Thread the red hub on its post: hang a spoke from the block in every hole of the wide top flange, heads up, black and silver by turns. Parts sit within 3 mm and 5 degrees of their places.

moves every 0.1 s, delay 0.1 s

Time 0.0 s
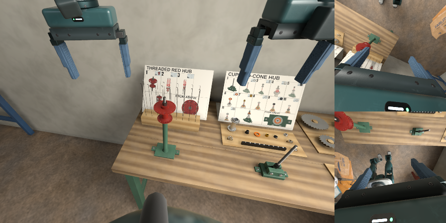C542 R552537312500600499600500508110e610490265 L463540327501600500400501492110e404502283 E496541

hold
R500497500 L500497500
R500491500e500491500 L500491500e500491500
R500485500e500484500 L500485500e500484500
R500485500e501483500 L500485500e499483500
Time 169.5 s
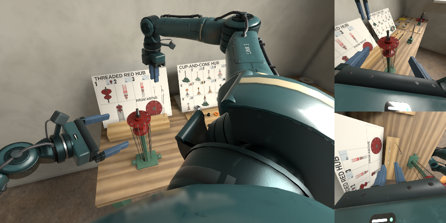C544 R487590396500600499552499415022e548529353 L461587323566534567564521426110e397556218 E445543

R501515502501521500500
R500511501500511500500
R500506500500504500500
hold
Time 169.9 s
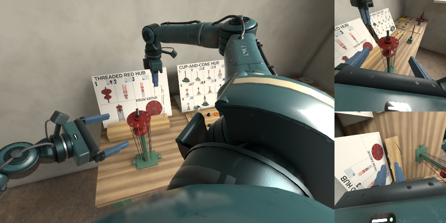C544 R487596397500600500527500404022e548531354 L461587323566534567564521426110e397556218 E445543

hold
R500500500
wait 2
R500504500
R500508500
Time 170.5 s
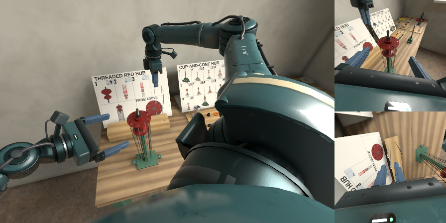C544 R487596397500600500527500404022e548531354 L461587323566534567564521426110e397556218 E445543

R500509500
R500507500
hold
hold
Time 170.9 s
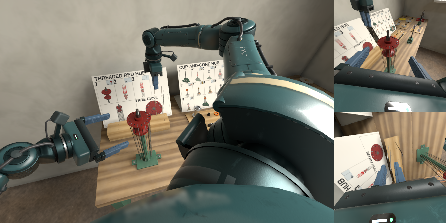C544 R487599397500600500527500404022e548532354 L461587323566534567564521426110e397556218 E445543

hold
R500500500500500500478
hold
hold
hold
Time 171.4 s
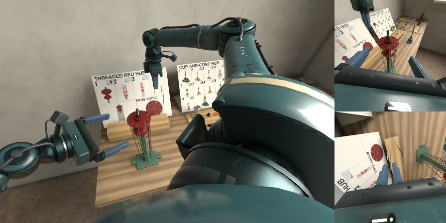C544 R487599397500600500527500404009e548532354 L461587323566534567564521426110e397556218 E445543

hold
hold
R500495500
R500487500
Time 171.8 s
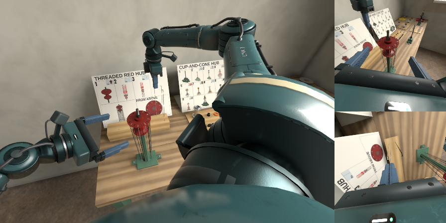C544 R488599397500600500527500404001e548532354 L461587323566534567564521426110e397556218 E445543

R500473500
R500458500
R499449496500497500500
R497448491500490500500
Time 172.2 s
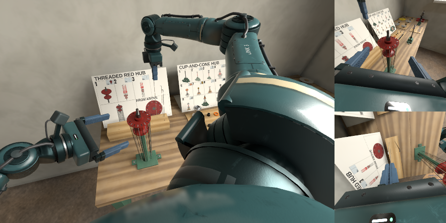C544 R487585397499600500527500404001e548530353 L461587323566534567564521426110e397556218 E445543

R493449483500479500500
R491453476500468499500
R489457471500458499500
R488459470499450500500e494484498
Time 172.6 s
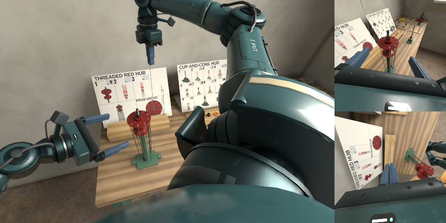C544 R484564389500600500560500420001e548525353 L461587323566534567564521426110e397556218 E445543

R487459470499446500500e491482498
R486458470499444500500e487482498
R485458469499444499500e485482497
R485459468499445499500e482478496
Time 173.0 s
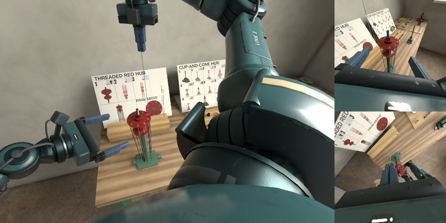C544 R479546376500600499599500488001e545518352 L461587323566534567564521426110e397556218 E445543

R484459467499444499500e484468490
R483460466499444499500e485462485
R481465462500444500500e485464484
R479475456500444499500e485473486
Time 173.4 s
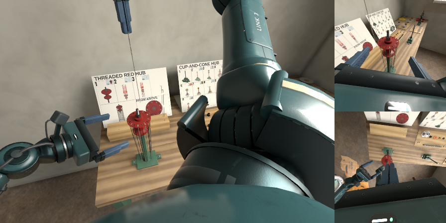C544 R471529362502600498576500565001e538505348 L461587323566534567564521426110e397556218 E445543

R479487454499446499500e484481489
R482495456499448499500e487486491
R489501463500455499500e492492495
R499505471500465499500e499499500
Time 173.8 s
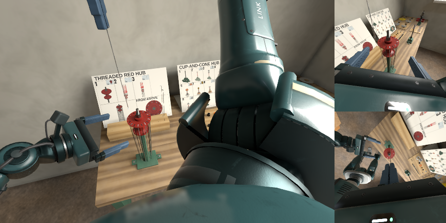C544 R463523343503600500507499600001e532496343 L461587323566534567564521426110e397556218 E445543

R504508481499477500500
R503509491499488500500
R501508498500495500500
R500504500500499500500
